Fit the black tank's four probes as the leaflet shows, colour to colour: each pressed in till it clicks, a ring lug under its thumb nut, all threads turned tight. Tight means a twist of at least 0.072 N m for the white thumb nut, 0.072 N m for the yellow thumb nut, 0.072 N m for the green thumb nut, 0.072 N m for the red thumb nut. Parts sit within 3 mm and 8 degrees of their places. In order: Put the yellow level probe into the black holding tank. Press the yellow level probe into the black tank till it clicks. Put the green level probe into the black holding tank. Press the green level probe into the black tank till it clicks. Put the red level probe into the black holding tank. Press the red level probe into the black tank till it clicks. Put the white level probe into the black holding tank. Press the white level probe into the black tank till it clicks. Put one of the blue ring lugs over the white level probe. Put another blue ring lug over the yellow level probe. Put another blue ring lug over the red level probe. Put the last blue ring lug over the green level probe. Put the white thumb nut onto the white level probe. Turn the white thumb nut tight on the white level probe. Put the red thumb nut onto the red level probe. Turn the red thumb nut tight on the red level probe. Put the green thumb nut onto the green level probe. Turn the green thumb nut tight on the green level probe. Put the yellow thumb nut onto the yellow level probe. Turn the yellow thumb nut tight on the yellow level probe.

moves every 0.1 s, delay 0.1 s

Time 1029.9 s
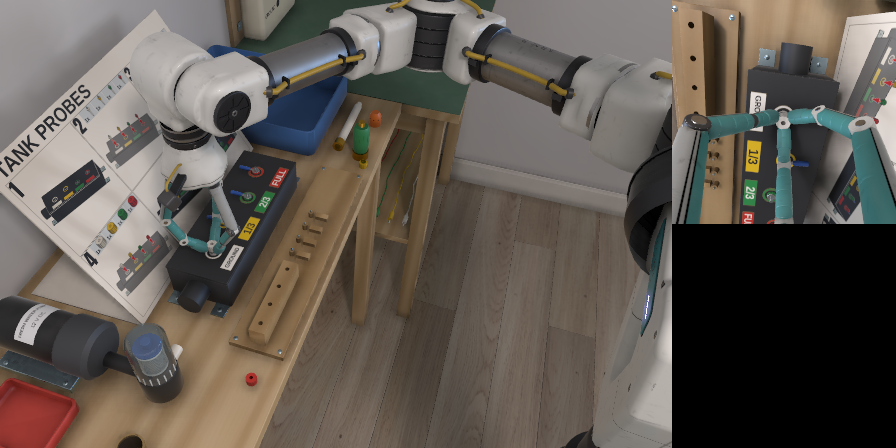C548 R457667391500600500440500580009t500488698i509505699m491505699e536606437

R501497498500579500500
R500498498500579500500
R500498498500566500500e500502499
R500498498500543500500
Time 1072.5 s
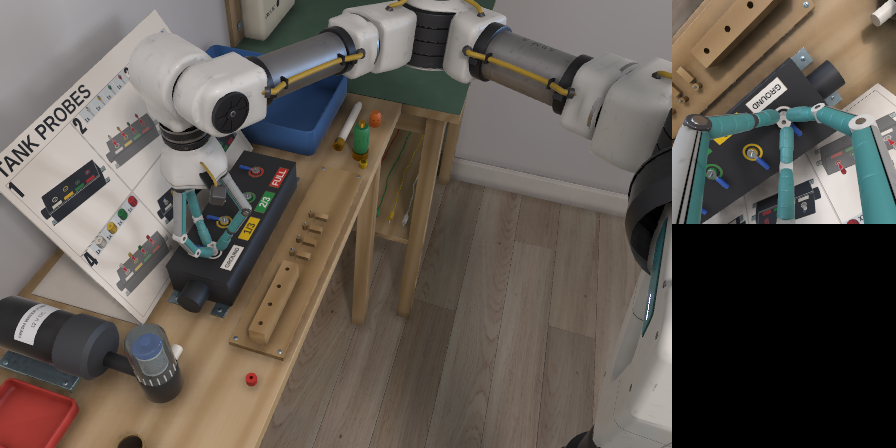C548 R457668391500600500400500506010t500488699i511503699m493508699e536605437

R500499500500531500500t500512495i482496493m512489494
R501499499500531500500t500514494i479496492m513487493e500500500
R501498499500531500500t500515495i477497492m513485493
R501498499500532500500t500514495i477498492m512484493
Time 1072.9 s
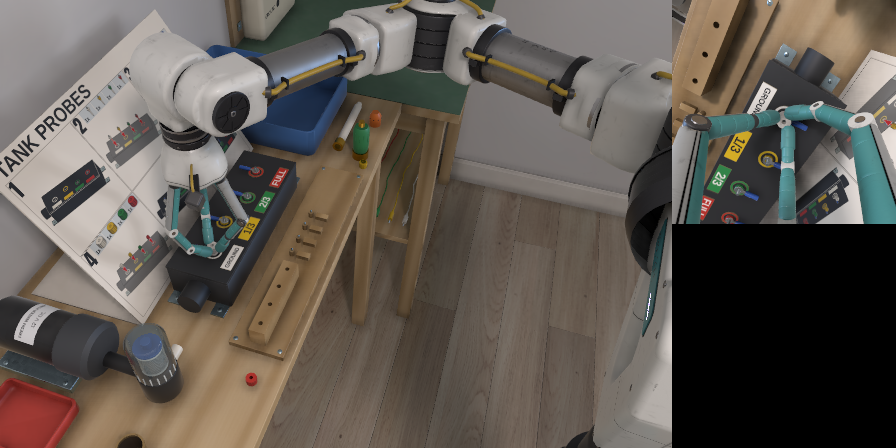C548 R457668391500600500408500540009t500489698i512500698m495509698e536606437

R500498500500532500500i476499492m511482493
R500498500501526501500i476501492m510481493
R500498500501517501500i475503492m508480493
Ri475505492m507478493
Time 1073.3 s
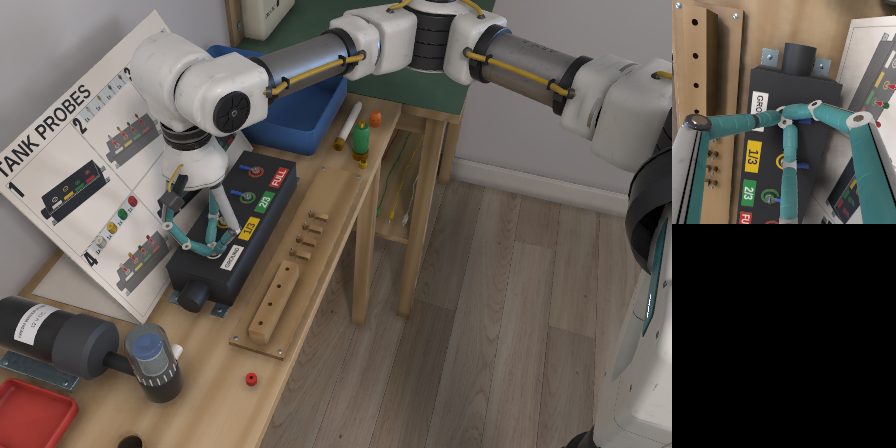C548 R457668391500600500426500567009t500489698i511498698m497510698e536606437

R500498500500503500500
Ri477507493m507476493
Ri477508493m508475492
Rt500510496i486499495m510486494
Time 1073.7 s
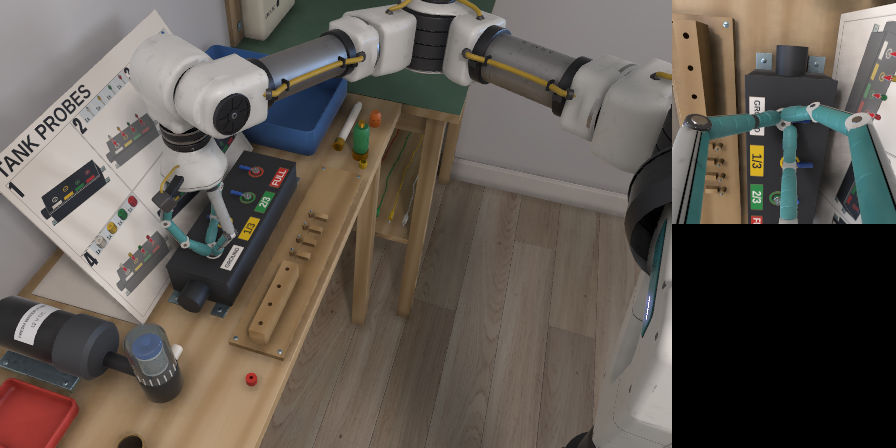C548 R457668390500600500429500571007t500490698i509498697m495510698e536606437

Rt500504499i494501499m502494499
Rt500500499i501496500m500501500
Rt500499500i501498500m499501500
Rt500499500i501499499m498501500
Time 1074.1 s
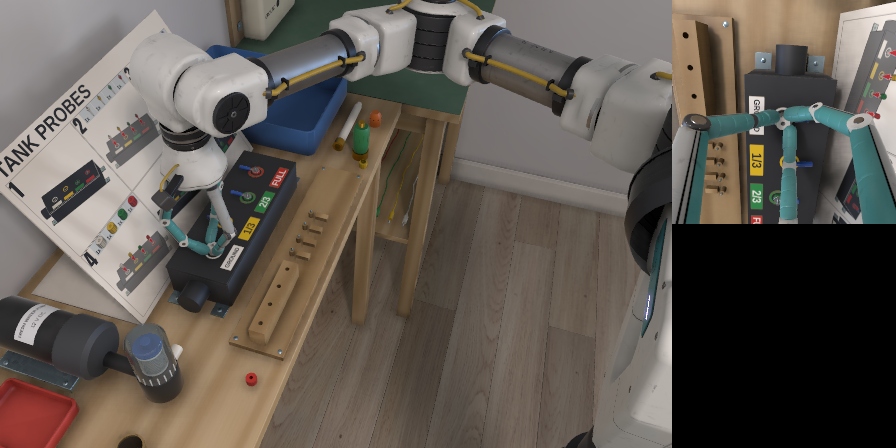C548 R457668391500600500429500571011t500487698i511500699m496511698e536606437

Rt500499500i500500499m497501500
Rt500498500i501501499m496502500
hold
Ri500501499
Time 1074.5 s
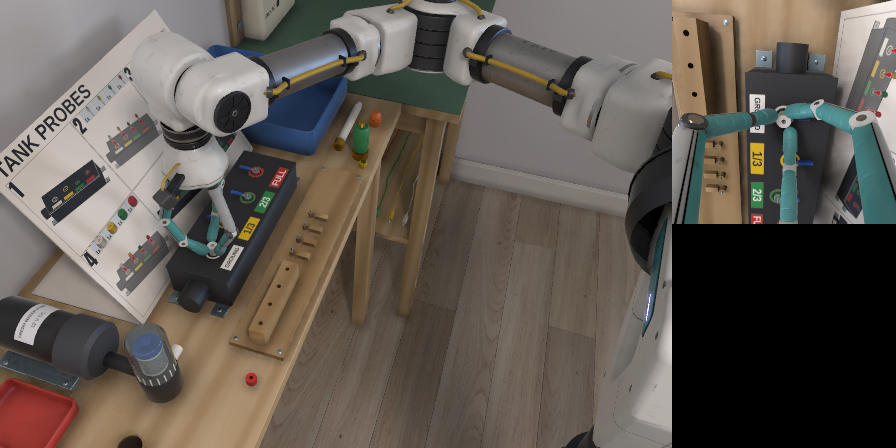C548 R457668391500600500429500571016t500485698i514500698m492513698e536606437

Rt500501500
hold
R501493498500505500500
R501487497500513500500
R500483497500525500500
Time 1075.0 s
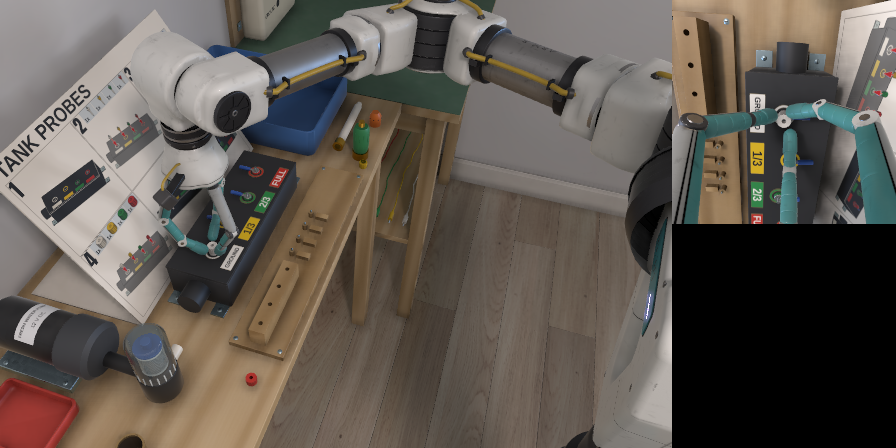C548 R457667391500600500431500572017t500486698i514501697m491513698e536606437

R500483497500535500500t500499500i501503501m497499500e498491499
R500485498500537500500t500497501i502505502m495497501
R501487498500532500500i502506502m495497501
R501491498500521500500t500497501i501505501
